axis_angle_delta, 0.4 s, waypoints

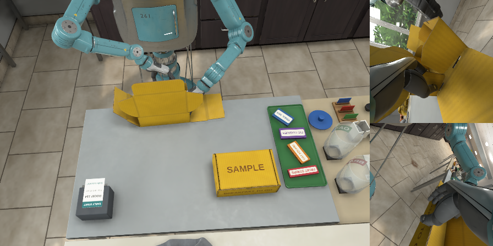R 345 8 842, 24 1 -97, -4 100 0, 43, tips 15 17 125, 21 75 125, 4 77 125. L 495 115 807, 47 -12 -87, -2 99 -15, 0, tips 13 -38 123, 21 -50 125, 3 -49 125. Base. Camera 1277 122 1950, -54 -2 -84, 5 100 -5

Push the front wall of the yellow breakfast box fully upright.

right position: 2.0 0.1 0.2; rotation: -0.17 0.35 -0.92 0.1; gripper: 2.6; thumb: 0.0 0.8 -0.2; index: 0.0 -0.5 -0.1; middle: 0.0 -0.4 0.0
left position: -0.5 0.2 -1.0; rotation: 0.49 -0.86 0.14 10.6; gripper: 0.1; thumb: 0.5 -2.8 -1.3; index: -0.3 2.3 -1.2; middle: 0.2 1.3 -0.7
base: 0.0 0.0 0.0
